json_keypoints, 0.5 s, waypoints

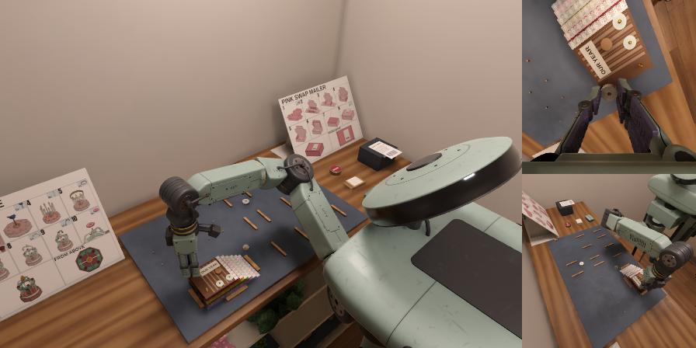R 558 274 928, 0 0 -100, -84 55 0, 24. Base. Camera -26 522 1685, 62 -51 -60, -64 -77 1
{"arm": {"points": [557.9, 274.0, 1047.6, 576.7, 261.9, 927.6, 539.5, 286.1, 927.6]}, "base": [0.0, 0.0, 0.000]}

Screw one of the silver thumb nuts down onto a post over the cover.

{"arm": {"points": [555.7, 270.4, 1033.1, 572.2, 259.4, 913.1, 539.0, 281.2, 913.1]}, "base": [-0.1, 0.0, 0.000]}
